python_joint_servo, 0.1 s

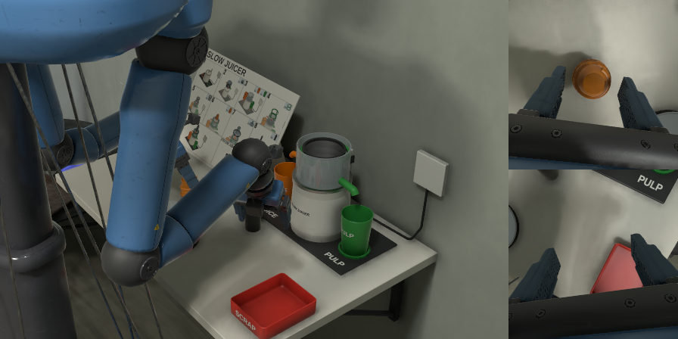R joints 0 -26 131 10 -83 158, 359 -178 184, 39 17 -91, 39 -92 0, 88. L joints 4 0 89 12 -71 147, 508 203 68, 34 -17 -93, -45 -90 0, 66. Torso joints 765. Base. Camera -670 -1006 1108, 66 55 -52, 64 -77 0
right.servo_j([-0.003, -0.447, 2.294, 0.168, -1.442, 2.756])
right.gripper.move(0.088)
left.servo_j([0.072, -0.001, 1.561, 0.205, -1.232, 2.572])
left.gripper.move(0.066)
torso.move(0.765)
base.move(0.000, 0.000, 0.000)

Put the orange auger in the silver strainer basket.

left.servo_j([0.075, 0.004, 1.536, 0.214, -1.216, 2.544])
